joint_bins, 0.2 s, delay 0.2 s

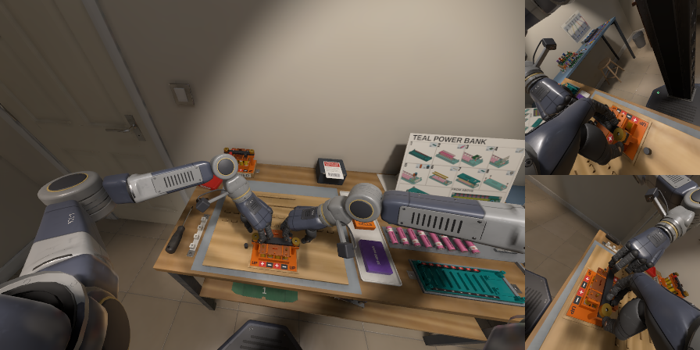R joints 47 98 -108 113 106 -35 -25, 377 -61 955, 0 0 -100, 17 99 0, 27, tips 14 25 124, 24 68 125, 6 67 125, -10 43 56, -22 42 51. L joints 40 81 -94 96 116 -72 -71, 377 65 955, 1 -1 -100, 52 86 0, 30, tips 15 -24 125, 24 -69 126, 6 -69 125, -10 -41 66, -22 -39 60. Torso joints 598. Base. Camera 116 10 1463, 72 9 -69, 13 -99 0

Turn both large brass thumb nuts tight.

129 130 132 129 131 124 128 76 128 128 128 128 128 128 128 128 128 128 128 129 128 127 130 128 130 131 129 130 126 130 78 128 128 128 128 128 128 128 128 128 128 128 128 128 128 128 128 128 128 128
